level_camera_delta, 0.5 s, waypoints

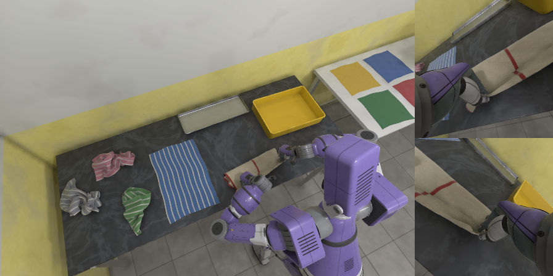R 454 1250 550, 10 98 -15, -56 18 81, 0, tips 13 38 125, 22 52 126, 3 52 127, -12 47 121. L 234 1250 398, 10 99 -14, 56 -17 -81, 0, tips 14 -38 125, 17 -50 125, 5 -49 125, -12 -47 122. Base. Camera 1308, 0 87 49, 100 0 0

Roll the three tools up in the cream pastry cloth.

R504519493506502505500t507541478i496475487m502486492r500500500 L504518496505502504500t504476490i502514494m499504498r500499500 B500500500
